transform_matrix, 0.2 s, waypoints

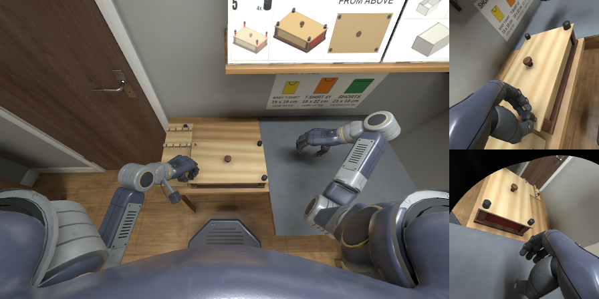R 416 -337 148, 0 0 -100, 38 92 0, 42, tips 15 18 124, 21 75 126, 4 76 126, -13 76 122, -27 78 110. L 325 136 120, 1 -2 -100, -76 65 -2, 14, tips 15 -33 124, 24 -62 125, 6 -62 125, -11 -43 56, -22 -42 51. Base. Head 0 60. Camera 99 0 724, 50 0 -87, 0 -100 0
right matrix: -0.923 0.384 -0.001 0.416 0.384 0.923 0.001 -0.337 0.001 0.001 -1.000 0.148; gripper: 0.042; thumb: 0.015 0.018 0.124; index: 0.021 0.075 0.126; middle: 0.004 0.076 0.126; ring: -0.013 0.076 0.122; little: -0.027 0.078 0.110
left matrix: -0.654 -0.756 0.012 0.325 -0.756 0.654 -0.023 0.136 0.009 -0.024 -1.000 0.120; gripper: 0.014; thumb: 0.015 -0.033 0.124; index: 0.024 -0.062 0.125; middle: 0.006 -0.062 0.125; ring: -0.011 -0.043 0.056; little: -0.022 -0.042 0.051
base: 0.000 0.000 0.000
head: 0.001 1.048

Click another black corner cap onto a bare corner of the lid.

right matrix: -0.921 0.390 0.002 0.416 0.390 0.921 -0.002 -0.337 -0.003 -0.001 -1.000 0.148; middle: 0.004 0.075 0.126; ring: -0.013 0.075 0.122
left matrix: -0.654 -0.756 0.012 0.324 -0.756 0.654 -0.024 0.136 0.010 -0.025 -1.000 0.114; gripper: 0.001; thumb: 0.016 -0.045 0.120; index: 0.023 -0.056 0.123; middle: 0.006 -0.056 0.122; ring: -0.010 -0.043 0.056
